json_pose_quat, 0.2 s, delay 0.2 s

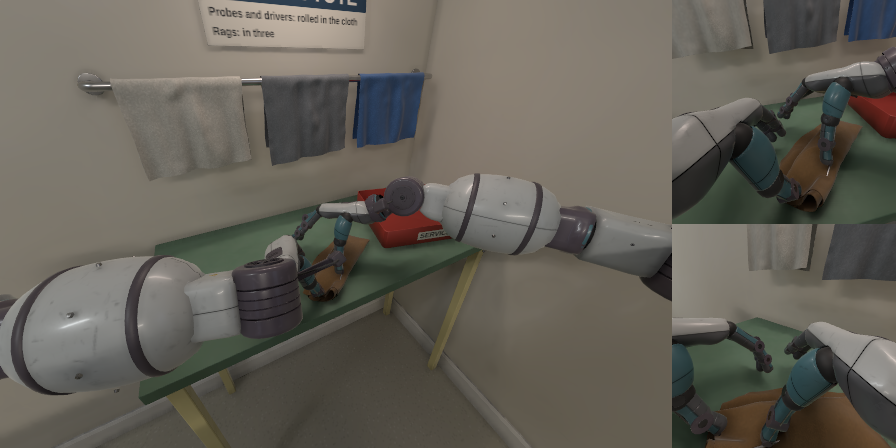R 747 -123 44, -11 52 -85, 84 50 20, 119, tips 21 -19 149, 30 128 154, 5 130 155. L 686 -85 35, 33 -40 -85, -93 -26 -24, 85, tips 21 -5 153, 30 -110 154, 6 -111 154. Base. Head -17 33. Camera 266 -26 437, 80 -25 -54, -29 -96 0
{"right": {"position": [0.747, -0.123, 0.044], "rotation": [0.177, -0.450, -0.848, -0.214], "gripper": 0.119, "thumb": [0.021, -0.019, 0.149], "index": [0.030, 0.128, 0.154], "middle": [0.005, 0.130, 0.155]}, "left": {"position": [0.686, -0.085, 0.035], "rotation": [0.055, 0.749, -0.605, 0.266], "gripper": 0.085, "thumb": [0.021, -0.005, 0.153], "index": [0.030, -0.110, 0.154], "middle": [0.006, -0.111, 0.154]}, "base": [0.000, 0.000, 0.000], "head": [-0.297, 0.576]}

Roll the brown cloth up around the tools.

{"right": {"position": [0.751, -0.129, 0.043], "rotation": [0.176, -0.449, -0.849, -0.216], "thumb": [0.018, -0.018, 0.149], "index": [0.030, 0.130, 0.154], "middle": [0.006, 0.131, 0.154]}, "left": {"position": [0.686, -0.086, 0.031], "rotation": [0.052, 0.747, -0.607, 0.266], "gripper": 0.088, "thumb": [0.017, -0.002, 0.152], "index": [0.030, -0.111, 0.154]}}
